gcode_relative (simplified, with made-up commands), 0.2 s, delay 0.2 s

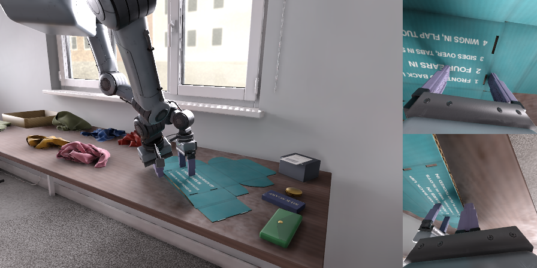R 316 -127 69, 14 43 -89, -91 -30 -29, 0. L 431 31 16, 9 2 -100, -26 97 0, 90. Base. Camera 306 -902 387, 19 96 -23, 98 -18 4

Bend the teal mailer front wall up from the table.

T1 G91 G1 X22.0 Y6.9 Z-6.6 A-0.2 B5.1 C0.6 S0.8
T2 G91 G1 X0.0 Y0.0 Z0.0 A0.0 B0.0 C0.0 S90.0
